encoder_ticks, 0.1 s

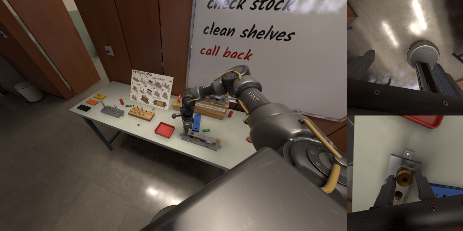R joints 87 38 -123 87 -55 -1 -112, 528 -350 81, 0 0 -100, 94 -33 0, 37. L joints -27 139 29 104 -70 39 136, 467 429 474, 0 0 -100, 0 -100 0, 110. Torso joints 900. Base. Head -28 46. Camera 121 -38 747, 61 -33 -72, -47 -88 0
3037,2484,645,3035,1427,2040,779,37,1743,3625,2381,3236,1252,2486,3590,110,900,0,0,2048,1730,2570

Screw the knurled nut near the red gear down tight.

3045,2482,629,3041,1438,2044,461,37,1744,3626,2382,3236,1251,2487,3590,110,900,0,0,2048,1731,2571
